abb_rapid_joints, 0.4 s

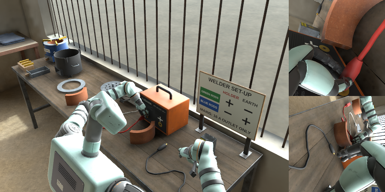R joints 42 96 5 129 -83 74 114, 442 -231 202, 42 0 -91, 0 100 0, 81, tips 13 -10 103, 18 89 104, 3 90 105. L joints 72 65 -35 70 -100 92 71, 649 301 72, 29 -1 -96, 3 100 0, 11, tips 21 -27 103, 17 -52 105, 3 -51 106. Torso joints 105. Base. Camera -211 -712 1010, 56 65 -52, 75 -67 -3
T_ROB_R: MoveAbsJ [41.6,95.8,4.8,129.2,-83.5,73.9,113.5], vmax, fine, tool0;
T_ROB_R: g_MoveTo 80.6;
T_ROB_R: Set_thumb [12.6,-10.4,103.3];
T_ROB_R: Set_index [17.8,89.0,104.3];
T_ROB_R: Set_middle [3.4,89.6,105.3];
T_ROB_L: MoveAbsJ [72.4,65.1,-35.3,70.2,-99.8,92.0,70.7], vmax, fine, tool0;
T_ROB_L: g_MoveTo 11.4;
T_ROB_L: Set_thumb [20.7,-27.4,102.9];
T_ROB_L: Set_index [16.9,-51.9,105.2];
T_ROB_L: Set_middle [2.6,-50.9,105.9];
Set_torso [105.1];
Set_base [0.0,0.0,0.0];

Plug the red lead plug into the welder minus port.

T_ROB_R: MoveAbsJ [44.0,95.8,2.1,128.8,-83.6,73.8,113.6], vmax, fine, tool0;
T_ROB_L: MoveAbsJ [73.8,63.6,-36.2,66.1,-100.5,91.9,68.5], vmax, fine, tool0;
T_ROB_L: g_MoveTo 0.0;
T_ROB_L: Set_thumb [16.8,-54.6,89.3];
T_ROB_L: Set_index [16.5,-29.0,94.4];
T_ROB_L: Set_middle [3.8,-37.0,99.3];
Set_base [0.2,0.0,0.0];
